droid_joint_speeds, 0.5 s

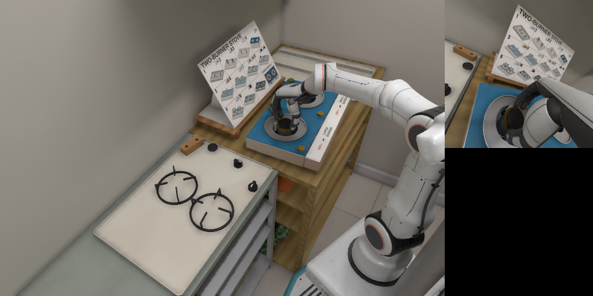R joints 17 -4 115 4 39 -30, 592 -104 112, 1 2 -100, 100 -10 1, 61, tips 21 26 177, 34 107 178, 9 110 178, -14 57 89, -31 56 81. Torso joints 353. Base. Camera -77 595 942, 60 -36 -71, -58 -81 -8

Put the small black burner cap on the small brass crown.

[0.00, -0.03, -0.06, -0.06, 0.10, 0.01, 0.56, 0.000, 0.000, 0.000, 0.000, 0.000, 0.000, 0.000, -0.002, -0.001, 0.000, 0.000, 0.005, -0.001, -0.001, 0.005, 0.000, 0.000, 0.000, 0.000]
